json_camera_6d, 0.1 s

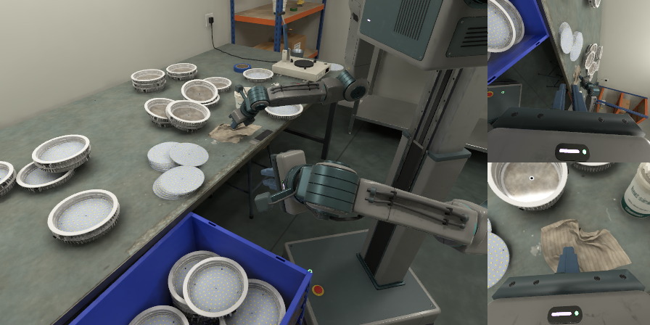R -39 -153 1235, -44 36 82, 71 -42 56, 0. L 53 32 648, -38 -4 92, -20 -97 -13, 12. Camera 1412, -1 -81 -59
{"right": {"position": [-0.039, -0.153, 1.235], "rotation": [-0.547, -0.834, 0.075, 0.713, -0.416, 0.564], "gripper": 0.000}, "left": {"position": [0.053, 0.032, 0.648], "rotation": [-0.901, 0.234, -0.364, -0.201, -0.971, -0.125], "gripper": 0.012}}

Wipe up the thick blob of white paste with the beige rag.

{"right": {"position": [-0.037, -0.135, 1.229], "rotation": [-0.591, -0.806, 0.023, 0.644, -0.455, 0.614], "gripper": 0.000}, "left": {"position": [0.054, 0.032, 0.648], "rotation": [-0.902, 0.233, -0.364, -0.200, -0.972, -0.126], "gripper": 0.012}}
